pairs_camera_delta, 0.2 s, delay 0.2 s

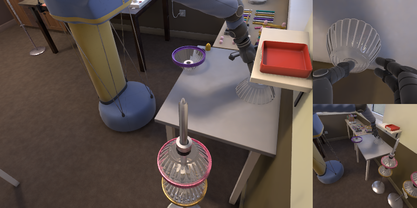R 507 -154 1021, 56 67 49, 27 -71 65, 50, tips 0 -37 177, 15 36 178, -15 35 178. Base. Camera 1500, -10 -69 -71

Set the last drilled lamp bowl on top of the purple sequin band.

position x=-16 y=-3 z=+18 rotation rx=+1.2 ry=-3.5 rz=+3.1 grip=+1 thumb thumb_x=+0 thumb_y=+0 thumb_z=+0 index index_x=+0 index_y=+0 index_z=+0 middle middle_x=+0 middle_y=+0 middle_z=+0 | base forward=+0 left=+0 turn_left=+0.0
